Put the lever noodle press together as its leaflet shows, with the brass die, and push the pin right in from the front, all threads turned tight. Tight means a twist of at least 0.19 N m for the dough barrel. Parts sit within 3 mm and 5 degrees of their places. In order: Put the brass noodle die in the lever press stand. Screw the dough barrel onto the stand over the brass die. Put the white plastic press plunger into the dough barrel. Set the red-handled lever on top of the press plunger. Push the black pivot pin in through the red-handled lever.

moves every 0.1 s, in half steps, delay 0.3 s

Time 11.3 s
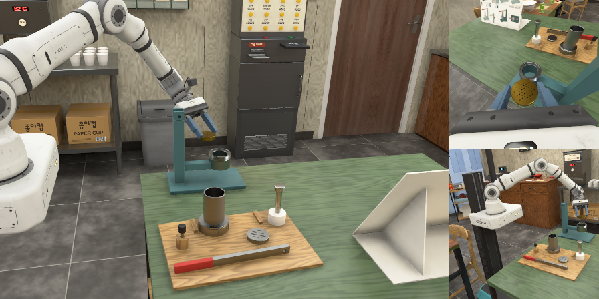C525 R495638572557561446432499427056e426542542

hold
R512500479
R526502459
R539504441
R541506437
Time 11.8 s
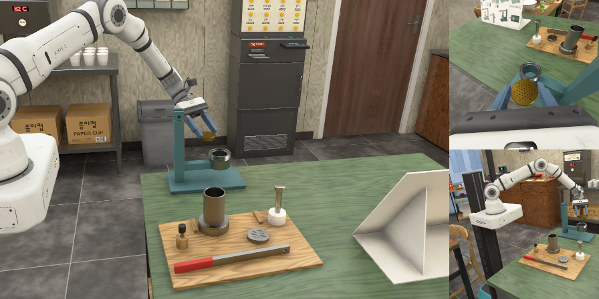C525 R495638572557562446432499427056e426542542

R536506442
R529506452
R518512471
R509516486
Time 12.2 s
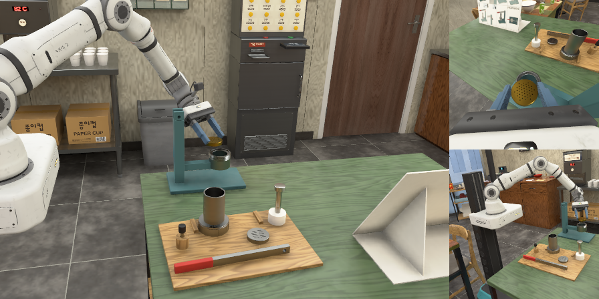C525 R502639562557562446432499427056e431539538

R502518496
R500516500
hold
R498502499
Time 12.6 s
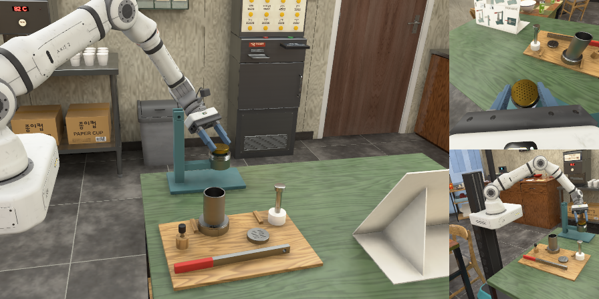C525 R506642555557562446432499427056e434539536

R498500499
hold
hold
R500500500500502500512
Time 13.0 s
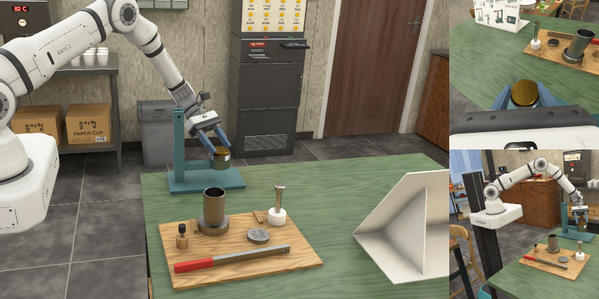C525 R506644555557562446432499427056e435540536

hold
hold
hold
hold
R500500500
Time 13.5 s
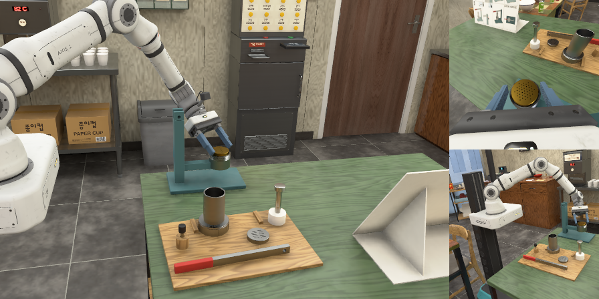C525 R506644555557561445431499428068e435541536

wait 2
R500472500
R504444497502498501503
R526432488507498508500
R553444472512496517504
R580472460518494524500
R591496452522494528504
